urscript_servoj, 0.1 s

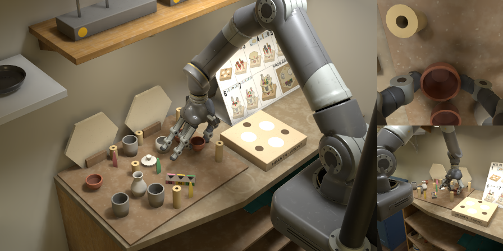R joints 13 45 11 100 -25 42 -86, 619 -44 58, 0 0 -100, 16 99 0, 46, tips 0 -35 175, 30 118 163, 0 34 178, -30 119 162. Torso joints 857. Base. Camera -350 920 1163, 58 -55 -60, -69 -73 1
servoj([0.2326, 0.7847, 0.2001, 1.7468, -0.4303, 0.7331, -1.4997])
rq_move(179)
set_thumb([0.000, -0.035, 0.175])
set_index([0.030, 0.118, 0.163])
set_middle([0.000, 0.034, 0.178])
set_ring([-0.030, 0.119, 0.162])
set_torso([0.857])
set_base([0.000, 0.000, 0.0000])

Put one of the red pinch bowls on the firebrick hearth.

servoj([0.2391, 0.7514, 0.2088, 1.7481, -0.4322, 0.7726, -1.5184])
rq_move(204)
set_thumb([0.000, -0.026, 0.173])
set_index([0.030, 0.110, 0.169])
set_middle([0.000, 0.021, 0.175])
set_ring([-0.030, 0.111, 0.168])
set_base([0.000, 0.000, 0.0002])
